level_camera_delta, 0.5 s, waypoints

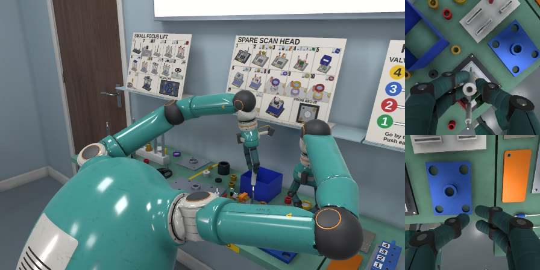R 295 494 741, 0 100 1, 76 0 -65, 7, tips 0 -13 146, 12 12 147, -12 12 147. L 178 451 926, 20 98 2, 8 1 -100, 6, tips 0 11 145, 12 -12 146, -12 -12 146. Base. Camera 651, 0 34 94, 100 0 0

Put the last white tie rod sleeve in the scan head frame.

R500500500500500500501t500500500i500499500m500500500 L500512500501500499494t500494498i500502500m500504498
